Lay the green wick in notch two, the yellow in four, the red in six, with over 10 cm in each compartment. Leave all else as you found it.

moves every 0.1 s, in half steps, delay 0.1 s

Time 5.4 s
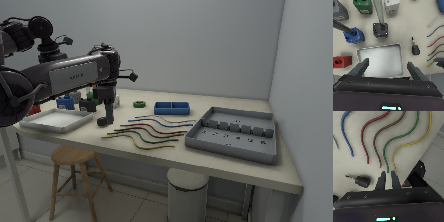C519 R453564412500600500517500401017e431518329 L404540443513597520585500447110e340519370

R500500497
hold
hold
R500498497
hold
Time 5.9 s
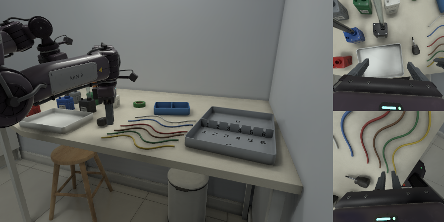C519 R453564412500600500517500401017e431518328 L404540443513597520585500447110e341519370

hold
hold
R496518502500502500500
R493534505
R496534504500502500500
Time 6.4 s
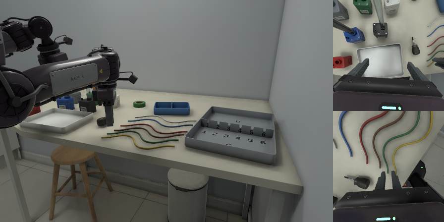C519 R453567412500600500516500401017e432518328 L404540443513597520585500447110e341519370

R499528501
R497524500
R499522499
R500512497
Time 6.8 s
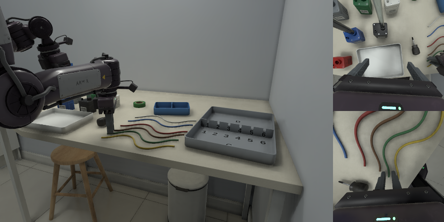C519 R452573413500600500515500401017e436518327 L404540443513597520585500447110e341519370

R500502497
hold
R499498499500500500484
hold
hold
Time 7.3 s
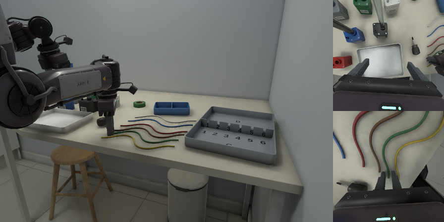C519 R452574413500600500515500401017e437518327 L404540443513597520585500447110e341519370

R500500497
hold
hold
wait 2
R504490498501500499500
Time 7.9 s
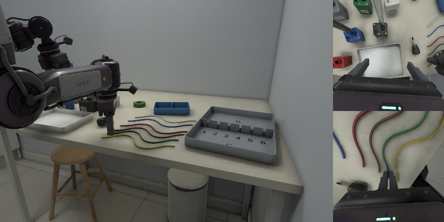C519 R452574413500600500515500401005e437518327 L404540443513597520585500447110e341519370

R510478498503498497500
R517466497504496496500
R523456496507496493500
R531446496510494490500e496500499
